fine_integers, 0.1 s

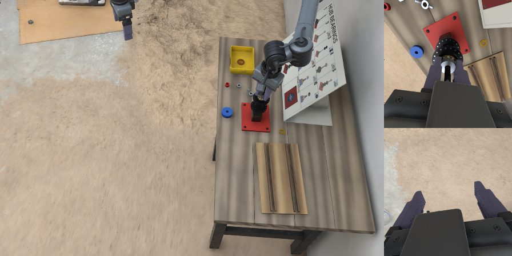R 579 -93 1096, 0 0 -100, 36 93 0, 94. L 361 406 978, 0 0 -100, -11 99 0, 25. Base. Camera 1227 814 2153, -41 -35 -84, -70 72 5
57851,-9320,109631,5748,30877,-7,9400,36118,40560,97769,1703,-31353,-12,2507,0,0,0

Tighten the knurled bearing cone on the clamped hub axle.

57847,-9317,109633,5749,30877,-5,9400,36118,40562,97775,1733,-31353,-12,3507,16,-5,0
